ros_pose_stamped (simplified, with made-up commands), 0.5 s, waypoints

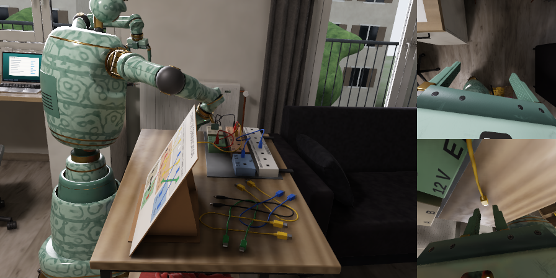R 301 -379 46, -11 51 -85, -98 -21 0, 28. L 503 344 237, 20 15 -97, 57 -82 -1, 110. Base. Camera -621 -1487 582, 64 68 -36, 75 -66 6
right_pose: {position: {x: 0.3011, y: -0.3791, z: 0.0458}, orientation: {x: -0.749, y: 0.605, z: 0.209, w: 0.170}}
right_gripper: {position: 0.0277}
left_pose: {position: {x: 0.5031, y: 0.3437, z: 0.2368}, orientation: {x: -0.946, y: -0.298, z: -0.120, w: 0.044}}
left_gripper: {position: 0.1100}
base: {forward: 0.0000, left: 0.0000, turn_left: 0.000}

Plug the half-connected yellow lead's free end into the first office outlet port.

right_pose: {position: {x: 0.3017, y: -0.3790, z: 0.0196}, orientation: {x: -0.752, y: 0.606, z: 0.200, w: 0.164}}
left_pose: {position: {x: 0.5030, y: 0.3435, z: 0.2370}, orientation: {x: -0.946, y: -0.298, z: -0.120, w: 0.043}}
base: {forward: -0.0001, left: -0.0002, turn_left: 0.000}
